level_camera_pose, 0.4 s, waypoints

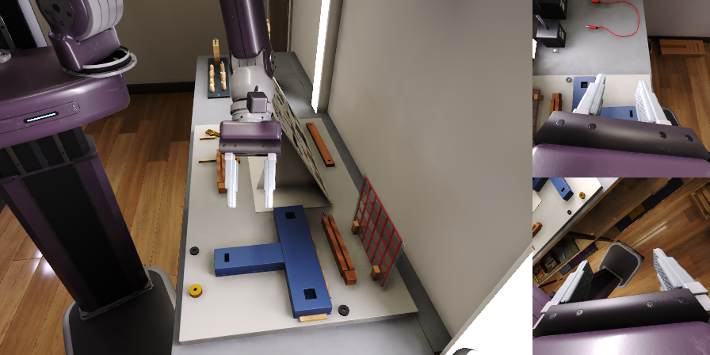R -467 283 222, 43 90 7, -27 21 -94, 94. L -24 363 376, -1 70 -71, -100 4 5, 48. Base. Camera 602, 0 64 77, 100 -1 0
R383571305543590507473521406094 L494591344499570429400504505048 B500500500

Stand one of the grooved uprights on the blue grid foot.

L526610351508568427401500490042
